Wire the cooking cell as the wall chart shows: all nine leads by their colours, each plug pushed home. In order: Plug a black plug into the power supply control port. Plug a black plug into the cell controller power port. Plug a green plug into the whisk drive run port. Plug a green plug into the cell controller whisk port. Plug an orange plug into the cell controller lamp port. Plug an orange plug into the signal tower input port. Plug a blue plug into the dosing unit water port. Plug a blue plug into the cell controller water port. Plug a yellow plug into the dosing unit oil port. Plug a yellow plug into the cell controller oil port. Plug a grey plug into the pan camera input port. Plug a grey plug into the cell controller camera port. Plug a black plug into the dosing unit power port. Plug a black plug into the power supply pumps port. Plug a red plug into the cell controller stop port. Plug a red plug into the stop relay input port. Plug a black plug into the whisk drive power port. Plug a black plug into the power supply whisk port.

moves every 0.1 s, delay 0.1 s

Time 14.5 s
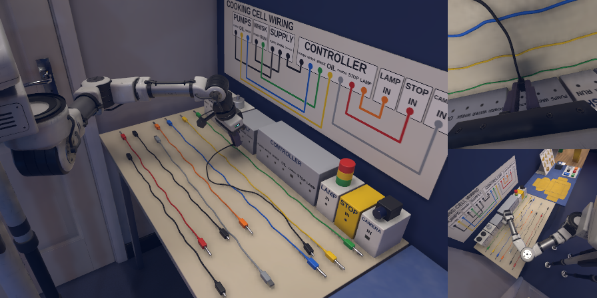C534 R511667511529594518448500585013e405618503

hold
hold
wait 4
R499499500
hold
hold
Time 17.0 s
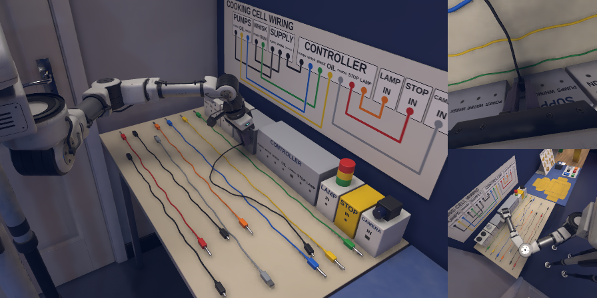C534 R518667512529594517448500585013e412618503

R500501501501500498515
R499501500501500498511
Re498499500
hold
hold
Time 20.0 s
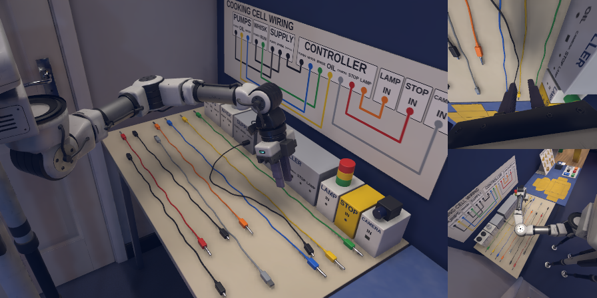C534 R540650433524594475571500570024e451613489

R514508461500519500500e529503479
R513514463500520500500e528506478
R512519466500520500500e524511479
R510519473500516500500e519510482
R507516480500512500500e515508485
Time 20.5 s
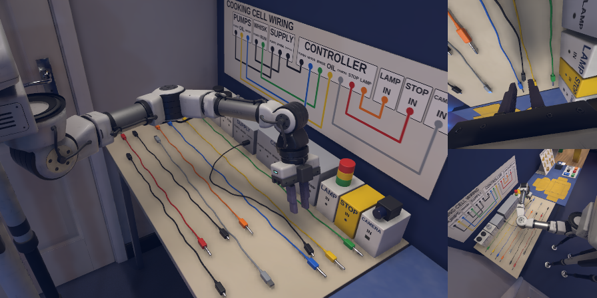C534 R547657414514594468591500541024e465616478

R504513487500507500500e508507491
R503510491e504504495
R502505495
R501502498
hold
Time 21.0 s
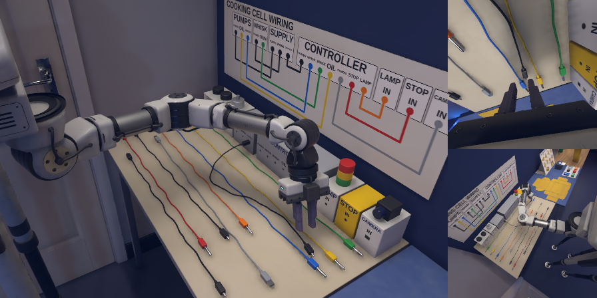C534 R549662408511594468594500533024e468618475

hold
hold
R502507499499500499496
R504515498
R506522496
R506523494
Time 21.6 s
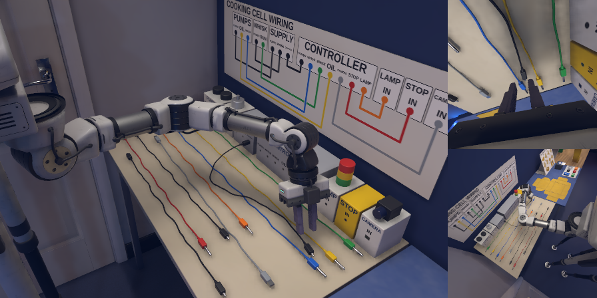C534 R550666408512593467594500534020e468621474

R504521494
R502517495e503505496
R501512496
R501508497
hold
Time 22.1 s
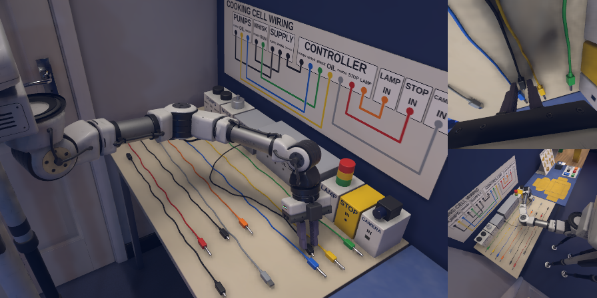C534 R552676405512594467594500534020e469624472

hold
R500500500500499500480
hold
hold
hold
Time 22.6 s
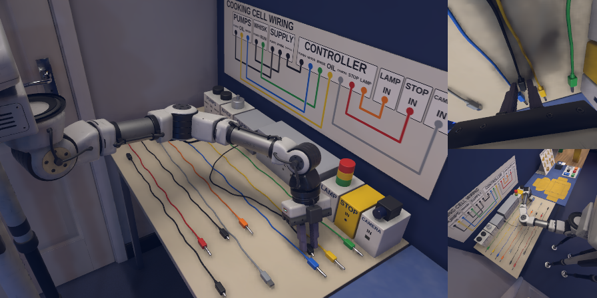C534 R552676405512594467594500534020e469625472

hold
hold
R500498501
R498489503500499500500
R496479506500496500500
R494469510500490500500
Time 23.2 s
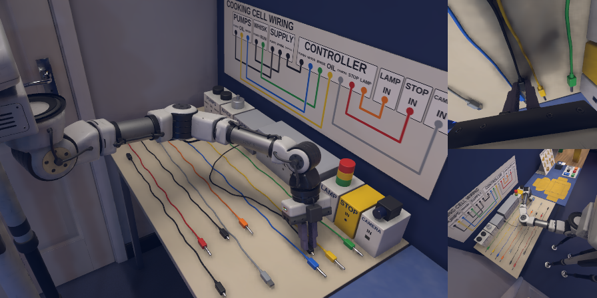C534 R552673405513593467593500536013e468623473

R492465514500484500500e489481515
R488468521500481500500e481481521
R484475527500481500500e478485522
R481485532500481501500e474490523
R480492534500481501500
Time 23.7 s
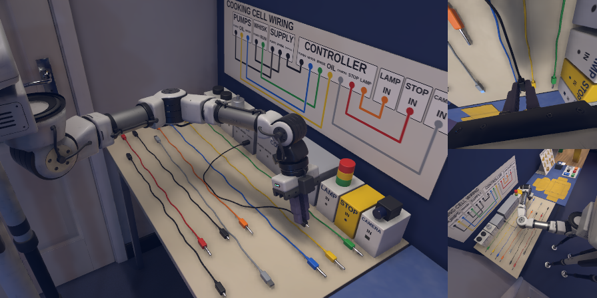C534 R545658416522593472579499561013e458615484

R479497536500481500500
R478499536500481500500
R478501536500481501500
R479501536501481501500e469497516
R479500536501481500500e468495515
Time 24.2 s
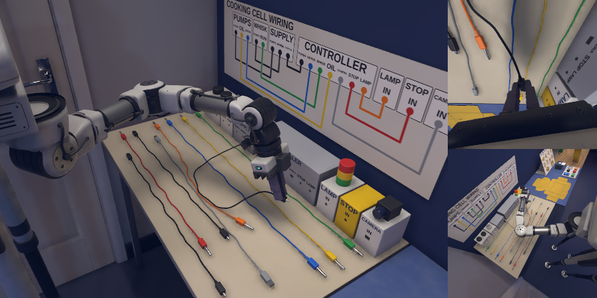C534 R534657434530594481553500585013e441615495

R479500536500482500500e468497513
R479501536500482501500e468499512
R479500536500481501500e469498510
R478500536500481500500e467501509
R479499536500481500500e467500508
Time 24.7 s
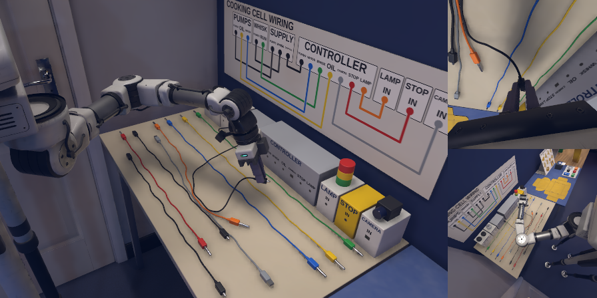C534 R523657453534594492522500598013e424615501

R479501536500481500500e469499506
R479501536500481501500
R480501537500481501500
R483502538501481500500
R491506539501481500500e484501501
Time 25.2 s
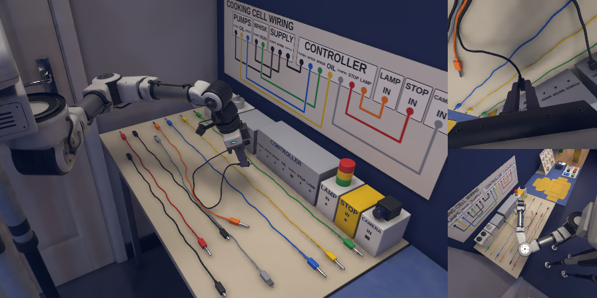C534 R512657472534594504487501599013e409615503

R499509539500481500500e493501500
R509513537500481500500e503501500
R516515533501482500500
R518514526501484500500
R515511521500488500500
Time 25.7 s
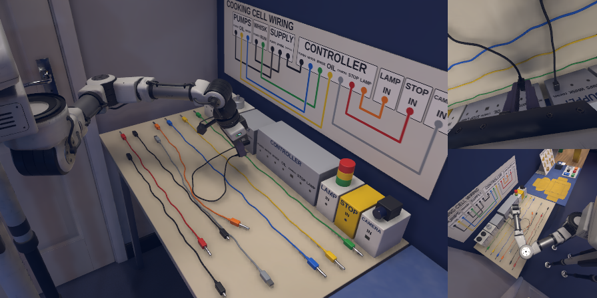C534 R515663491531594515455500589013e411616503

R511508515500493500500
R508505509
R504503504
R502501502
hold
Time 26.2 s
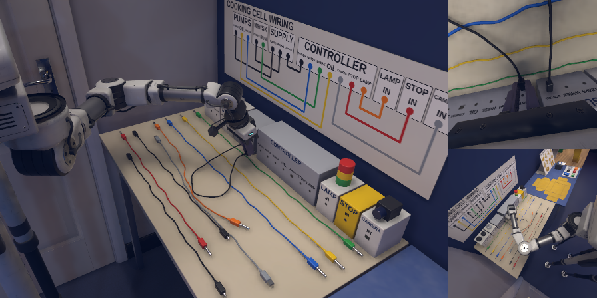C534 R519667497529594517447501585013e414618502

hold
hold
R504500499500500499500
R508501498
R510501499
R509501502
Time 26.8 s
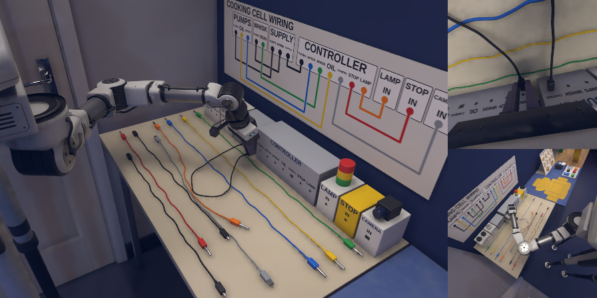C534 R522667496530594517448501585013e417618502

R507500504
R506500504
R507501505501500500500e506497499
R509501506501500499500e506498499
R510501506501500498500e506499499
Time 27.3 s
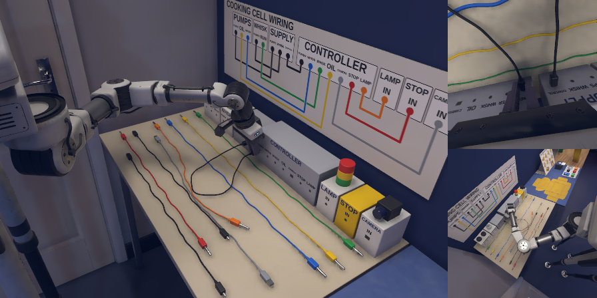C534 R525667498529594517448501585013e420617501

R510501506e505501499
Re504501499
hold
R508502506
hold
